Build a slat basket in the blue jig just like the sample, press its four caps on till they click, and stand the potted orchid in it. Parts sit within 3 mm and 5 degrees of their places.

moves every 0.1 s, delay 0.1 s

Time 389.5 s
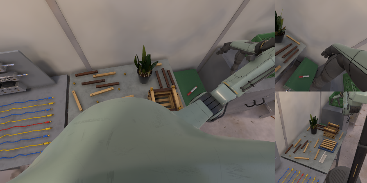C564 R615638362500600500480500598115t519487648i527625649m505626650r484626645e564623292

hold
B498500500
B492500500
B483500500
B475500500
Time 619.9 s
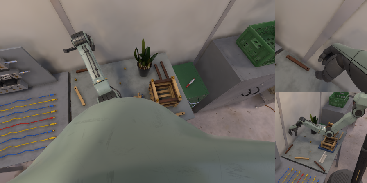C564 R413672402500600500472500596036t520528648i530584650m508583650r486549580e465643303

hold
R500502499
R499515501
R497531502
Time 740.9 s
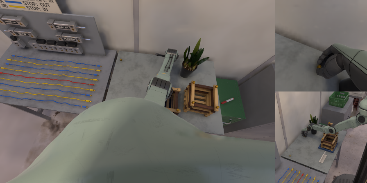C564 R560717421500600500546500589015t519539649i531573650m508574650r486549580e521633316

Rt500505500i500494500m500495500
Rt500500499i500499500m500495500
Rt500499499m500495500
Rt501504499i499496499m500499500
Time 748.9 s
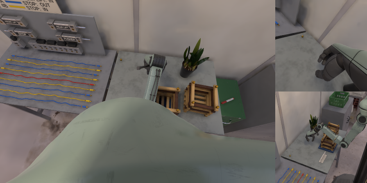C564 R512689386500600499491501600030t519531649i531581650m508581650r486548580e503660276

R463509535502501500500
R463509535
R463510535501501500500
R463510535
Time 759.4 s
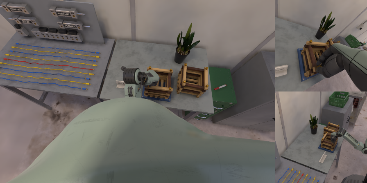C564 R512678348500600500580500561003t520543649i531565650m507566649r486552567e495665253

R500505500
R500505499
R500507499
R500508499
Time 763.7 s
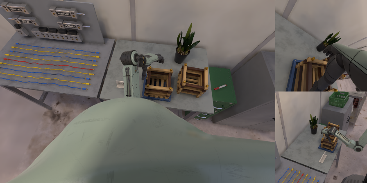C564 R518672376529596493559488580115t520475641i527637642m506637644r483638639e493660277

R518495546496485484500t500499500i500497501m500499500
R522496544496484484500t500501499i500494502m500497501
R527496541496484485500t500496498i500499500m499500500
R530496538497485485500t500501501i500501500m500501500
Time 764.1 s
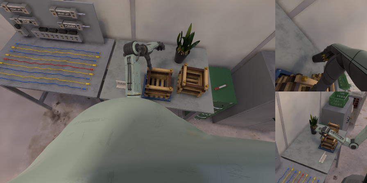C564 R525670394549587494539484591115t520477642i527634644m506635644r484636640e493655290

R534496535497485485500t500506503i500499500m499500500
R536496533496485485500t500514505i500495502m500497501
R538497531496485485500t500501500i500501500m500499500
R539499530496485485500m500501500
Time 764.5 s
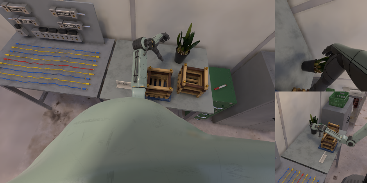C564 R542667413570572503511486598115t519482644i527631645m505634645r484635640e498651298

R538504528497485486500
R535511525497487487500
R526522517498490491500
R514528510499494495500
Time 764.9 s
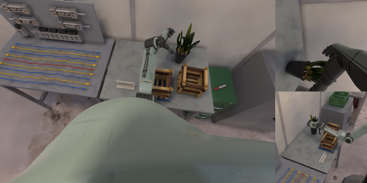C564 R558669426582556514488493599115t519479642i527634644m505635645r483635640e504646304

R506526503500497497500
R501517501
R500509499
hold
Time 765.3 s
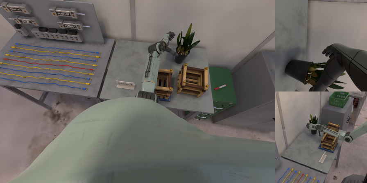C564 R563678429584551518482495598115t520478642i527634644m505635645r483635640e506646305

hold
R500500500
hold
hold
R510506502
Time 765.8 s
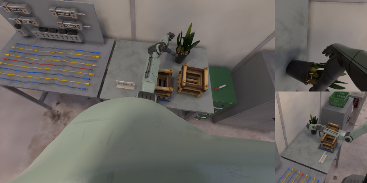C564 R563679429584551518482495598115t520478642i527634644m505635645r483635640e506646305

R521512504
R525515504
R523514505
R521513504
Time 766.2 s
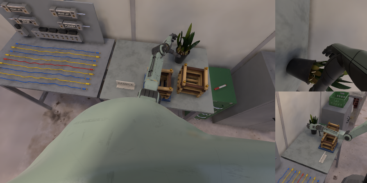C564 R570683431584551518482495598115t520478642i527634644m505635645r483635640e510643308

R518511504
R518511503
R518511503
R516509503
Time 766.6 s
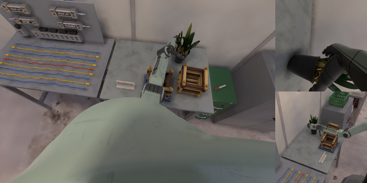C564 R579689433584551518482495598115t520478642i527634644m505635645r483635640e515638312

R512507503
R505504502
R501501500
hold
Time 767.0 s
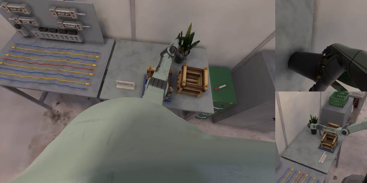C564 R584692434584551518482495598115t520478642i527634644m505635645r483635640e518633316

hold
Rt499503502i500495503
Rt500514506i501488504
Rt501509504
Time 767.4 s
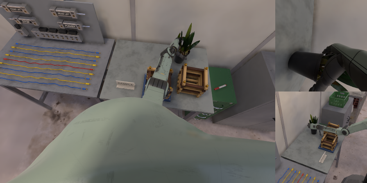C564 R584692434584551518482495598115t519479643i527632646m505635645r483635640e518634316

Rt502510504i501488504
Rt502510503i500488503
Rt501510503i500488502
Rt501510502i500488502
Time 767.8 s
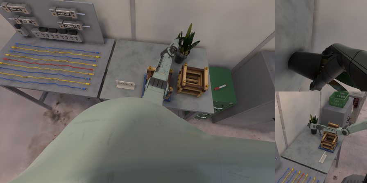C564 R584692434584551518482495598114t521493649i528617650m505635645r483635640e518634316

Rt501512502i500488502
Rt502516503
Rt504524502i500488501
Rt504528502
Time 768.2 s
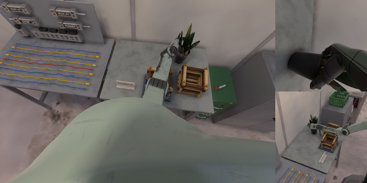C564 R584692434584551518482494598112t521494649i529616651m505635645r483635640e518634316

Rt504526502
R500499501t503521502i499482503
R500492501
R500484500
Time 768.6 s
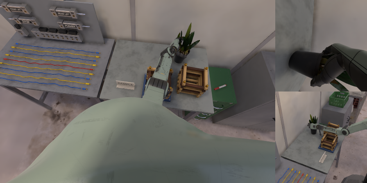C564 R584692434584551518482495598109t523500650i530621649m505635645r483635640e518634316

R500482500
R499485499
R499491499
hold
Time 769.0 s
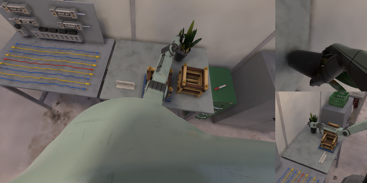C564 R584686434584552518482495598109t525500650i530621649m505635645r483635640e517636314

hold
hold
hold
hold
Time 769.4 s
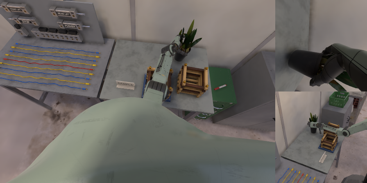C564 R584686433584551518482495598109t525500650i530621649m505635645r483635640e517636313

hold
R499484500500499500500
R499470498
R497463493500497500500
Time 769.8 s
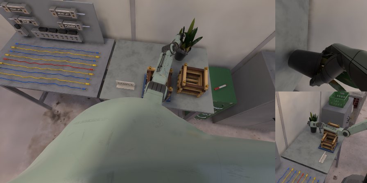C564 R583683433584551518481495598109t525500650i530621649m505635645r483635640e517637313

R493465488500495500500
R491465486501494500500
R488471481500491500500
R485476476500489500500
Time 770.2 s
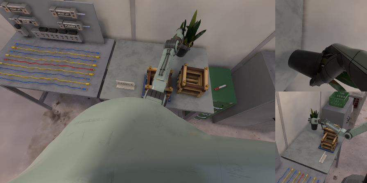C564 R580666429582552526473494596109t525500650i530621649m505635645r483635640e516643306

R483479472500487500500
R480480467500484500500
R477482463500482500500
R475483460500481500500
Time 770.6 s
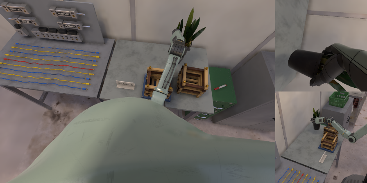C564 R573658418575552541455494589109t525500650i530621649m505635645r483635640e515652293

R474482458500480500500
R474482457500479500500
R474482457499478501500
R474482457499478501500
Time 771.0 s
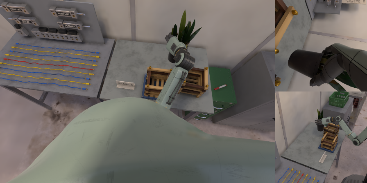C564 R561650401559550563429495571109t525500650i530621649m505635645r483635640e513658278

R475482458499479501500
R475483459499479501500
R474482459499479501500
R474483458499478501500
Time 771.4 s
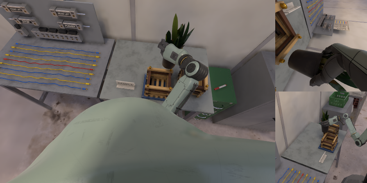C564 R547641380532551580408495540109t525500650i530621649m505635645r483635640e514660271

R475487460499479501500
R480501467499482501500
R485516476499487501500
R491520487499493500500
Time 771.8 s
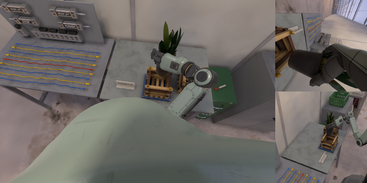C564 R536639365508550586401495512109t525500650i530621649m505635645r483635640e516661268

R497517496
R500509500
R500503500499500501500
R500500499
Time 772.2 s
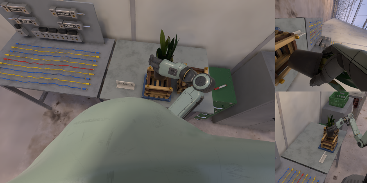C564 R534645363504551586400495508109t525500650i530621649m505635645r483635640e513662264

hold
hold
hold
hold
R501511499
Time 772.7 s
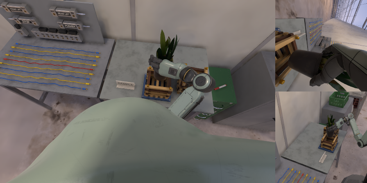C564 R534645362504552586400494508109t525500650i530621649m505635645r483635640e513662264

R501524499
R500533499
R500537499
R500540499
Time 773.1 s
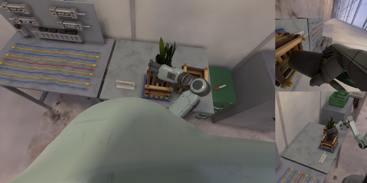C564 R535656362504551586400494508109t525500650i530621649m505635645r483635640e510663261

R500540499
R500538499
R499535499
R499525499
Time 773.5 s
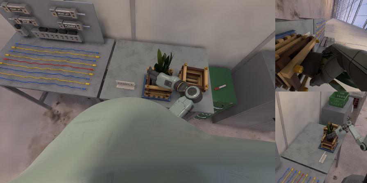C564 R535674362504551586400494508109t525500650i530621649m505635645r483635640e505664256

R500515499
R500510499
R500508500
R500505500
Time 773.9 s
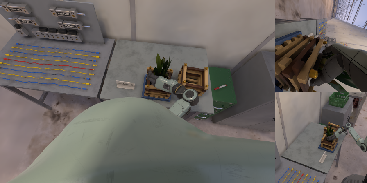C564 R535681362504551586400494508109t525500650i530621649m505635645r483635640e504665254

hold
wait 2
Rt502515502i499485503
Rt501505501i500495501
Rt500499500i500500501
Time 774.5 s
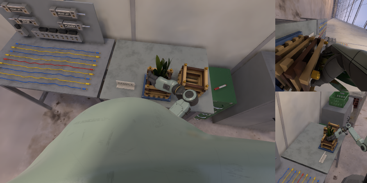C564 R535682362504551586400495508109t523500650i530622649m505635645r483635640e503665254

Ri500501500m500501499r500501499
Rt500499500m500502499r500502499
Ri500499500m500502498r500502498
Rt501498500i500501500m500504497r500504497
R500498500t500490497i499507497m500506495r500507495
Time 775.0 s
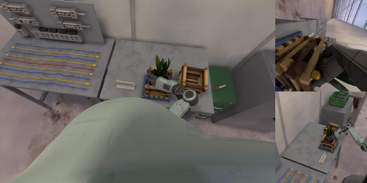C564 R535682362504552586400494508113t522498650i530624649m505636644r483637639e503665254

R500491498t498483493i498513493m500509493r500509493
R500483495t497483493i497511494m500506495
R499480489i498505497m500503498r500503498
R498479483m500499501r500500501
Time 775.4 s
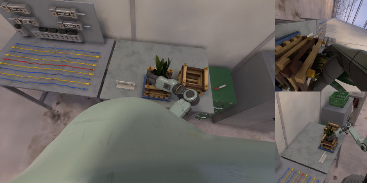C564 R535678361504551586400494508115t521483645i528635644m505644637r483645632e503665254

R498476472i500498501m500498502r500498502
R498475463m500497502r500497502
R498474459m500497502r500497502
R498475459m500497502r500497502
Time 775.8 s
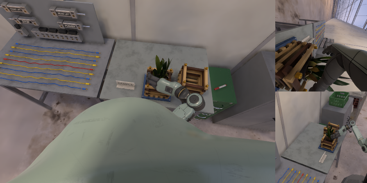C564 R534668349504551586400494508115t520478643i527635644m505643638r483645633e500665250

R498479466m500497503r500497502
R498485476m500497503r500497502
R499492488t501499499r500498502
Rt500499499m500497502r500498502
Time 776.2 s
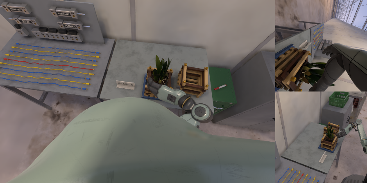C564 R533659335504551586400495508115t520479643i527634644m505639641r483641636e496665247

Rm500497502r500497502
Rm500497502r500497502
Rt501500500r500497502
Rt515511505i501506497m500502501r500499501
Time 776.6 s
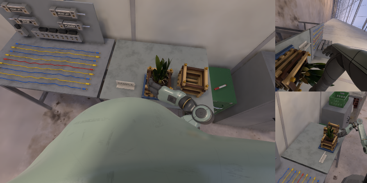C564 R533658334504552586400494508115t520478642i527634644m505636644r484638638e496665246

Rt554544502i503515492m500511498r499506499
Rt573582483i505529481m501532490r497520492
Rt554609457i506529477m501539484r496524488
Rt501608445i504520482m501531484r495524485
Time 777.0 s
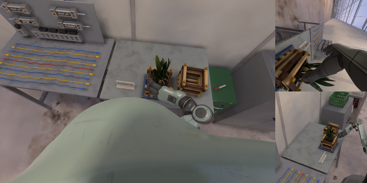C564 R533658334504552586400494508115t571515645i530650636m505649642r483644637e496665247

Rt479569461i502509490m500515488r497514489
Rt474533483i501504496m500508492r498510491
Rt492502502i496489511m500495504r499504496
Rt493485511i489455531m499451525r500476516
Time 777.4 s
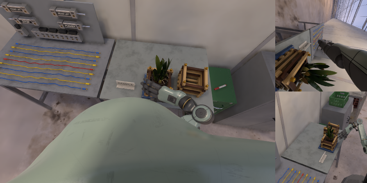C564 R533658334504552586400494508037t577620591i534670617m506681625r478668622e496665247

Rt486467516i489415535m500393511r505413519
Rt472453510i494403519m502385466r508383478
Rt461450495i499433503m503423441r508409446
Rt471465491i500470496r504462443
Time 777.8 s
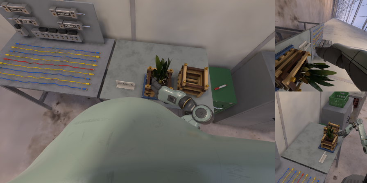C564 R533658334504552586400494508000t559592606i522593654m505579637r483586638e496665247

Rt482478492
Rt492493496i500499500m500499496r500500491
R500502499t496496498i501494499r500500497
R499511493m500500499
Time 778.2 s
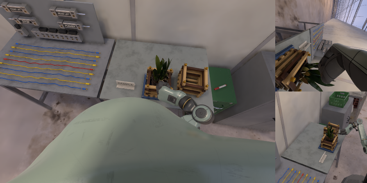C564 R533658334504552586400494508000t529555597i522564650m508552591r487549582e496665247

R498523487
R497534486498499500500
R496542488497499499500
R496545494495499498500
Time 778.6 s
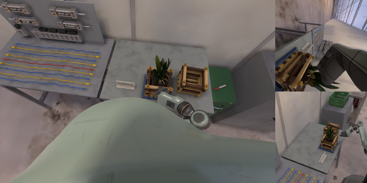C564 R533667329503552585400494507000t527553596i523558649m508553590r486549580e491665244

R497546499493499498500
R497546502493499498500
R497546502494499498500
R498542502494499498500
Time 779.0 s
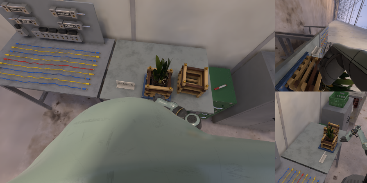C564 R531688328503559581400498506000t527553596i523558649m508553590r486549580e487665241

R498537503495499499500
R499530507496500499500
R501522510
R502517512499500500500
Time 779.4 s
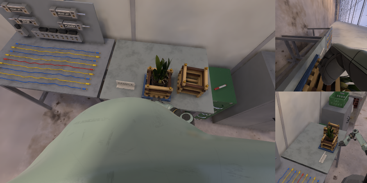C564 R531704329503563577400499504000t527553596i523558649m508553590r486549580e488665241

R502514512
R501509507
hold
hold
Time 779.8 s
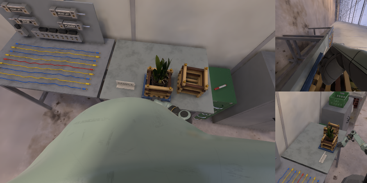C564 R531712334503564576400500504000t527553596i523558649m508553590r486549580e491665243

hold
hold
hold
R501500504
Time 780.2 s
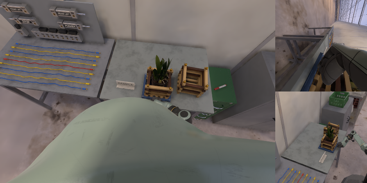C564 R531712334503564576400500504000t527553596i523558649m508553590r486549580e491665243

R501500507
R501499507
R501500506
R500500505
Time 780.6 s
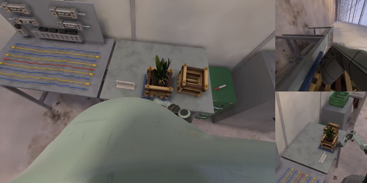C564 R532711337503564576400500504000t527553596i523558649m508553590r486549580e492665244

R500500504
R501500503i500499500
R501500504
R501500505
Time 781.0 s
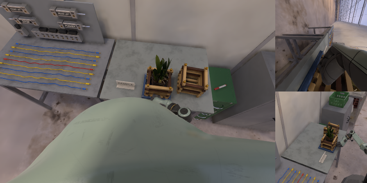C564 R532712339503565576400500504000t527553596i523557649m508553590r486549580e493665244

R501500505i499501500
hold
R500499502
hold
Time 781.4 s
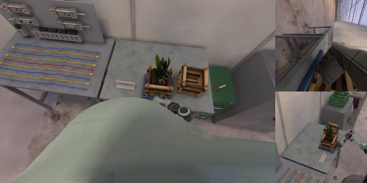C564 R532712340503565576400500505000t527553596i523557649m508553590r486549580e494665245

Ri499502501
Ri499503501
hold
hold
R498496489
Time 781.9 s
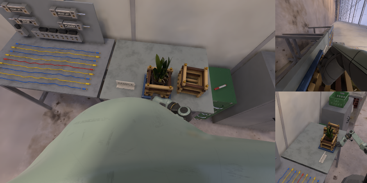C564 R532711340503564576400500505000t527553596i523557649m508553590r486549580e494665245

R497490478
R497480477502500500500i500499500
R498468483503500500500
R500458491503500500500
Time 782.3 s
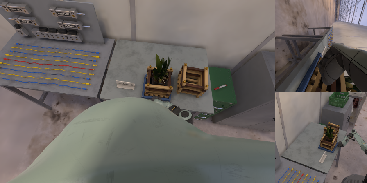C564 R531706333503563577400500504000t527553596i523559649m508553590r486549580e489665242

R502451497504500500500
R503449500505500500500
R503448500505500500500
R502448500505499500500
